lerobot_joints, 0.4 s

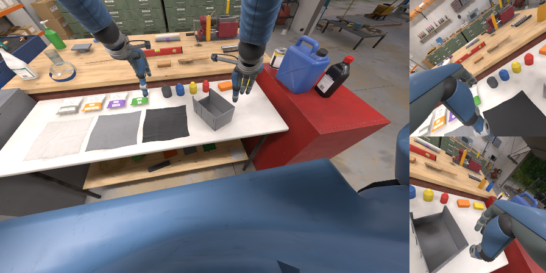R joints 145 -21 -7 120 48 5 -4, 653 -298 1020, 0 0 -100, 84 -54 0, 51, tips 27 35 198, 37 112 199, 7 113 200, -22 113 194. L joints 135 -14 -3 92 39 -8 -26, 815 172 1041, 0 0 -100, -100 0 0, 154, tips 26 17 196, 37 -167 198, 7 -168 200, -22 -169 194. Torso joints 320. Camera 94 -14 1473, 57 -11 -81, -19 -98 0
{"right_j1.pos": 144.9, "right_j2.pos": -21.0, "right_j3.pos": -7.4, "right_j4.pos": 120.1, "right_j5.pos": 47.8, "right_j6.pos": 5.1, "right_j7.pos": -4.3, "right_grip.pos": 33, "right_thumb_x.pos": 26.5, "right_thumb_y.pos": 34.9, "right_thumb_z.pos": 197.6, "right_index_x.pos": 36.7, "right_index_y.pos": 111.7, "right_index_z.pos": 199.4, "right_middle_x.pos": 7.2, "right_middle_y.pos": 112.7, "right_middle_z.pos": 199.6, "right_ring_x.pos": -21.8, "right_ring_y.pos": 113.2, "right_ring_z.pos": 193.7, "left_j1.pos": 135.2, "left_j2.pos": -14.1, "left_j3.pos": -3.1, "left_j4.pos": 91.7, "left_j5.pos": 39.4, "left_j6.pos": -7.7, "left_j7.pos": -25.7, "left_grip.pos": 100, "left_thumb_x.pos": 26.4, "left_thumb_y.pos": 17.3, "left_thumb_z.pos": 196.4, "left_index_x.pos": 37.1, "left_index_y.pos": -167.1, "left_index_z.pos": 198.5, "left_middle_x.pos": 7.1, "left_middle_y.pos": -167.7, "left_middle_z.pos": 199.6, "left_ring_x.pos": -22.1, "left_ring_y.pos": -168.6, "left_ring_z.pos": 193.7, "t1.pos": 319.6}

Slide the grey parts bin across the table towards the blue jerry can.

{"right_j1.pos": 144.5, "right_j2.pos": -25.2, "right_j3.pos": -8.2, "right_j4.pos": 118.2, "right_j5.pos": 90.5, "right_j6.pos": 2.4, "right_j7.pos": -41.5, "right_grip.pos": 32, "right_thumb_x.pos": 26.7, "right_thumb_y.pos": 37.0, "right_thumb_z.pos": 197.7, "right_index_x.pos": 36.7, "right_index_y.pos": 110.7, "right_index_z.pos": 199.8, "right_middle_x.pos": 7.2, "right_middle_y.pos": 111.6, "right_middle_z.pos": 199.6, "right_ring_x.pos": -21.9, "right_ring_y.pos": 112.5, "right_ring_z.pos": 193.7, "left_j1.pos": 135.2, "left_j2.pos": -14.0, "left_j3.pos": -3.0, "left_j4.pos": 91.7, "left_j5.pos": 39.4, "left_j6.pos": -7.7, "left_j7.pos": -25.7, "left_grip.pos": 100, "left_thumb_x.pos": 26.4, "left_thumb_y.pos": 17.3, "left_thumb_z.pos": 196.4, "left_index_x.pos": 37.1, "left_index_y.pos": -167.1, "left_index_z.pos": 198.5, "left_middle_x.pos": 7.1, "left_middle_y.pos": -167.7, "left_middle_z.pos": 199.6, "left_ring_x.pos": -22.1, "left_ring_y.pos": -168.6, "left_ring_z.pos": 193.7, "t1.pos": 319.4}
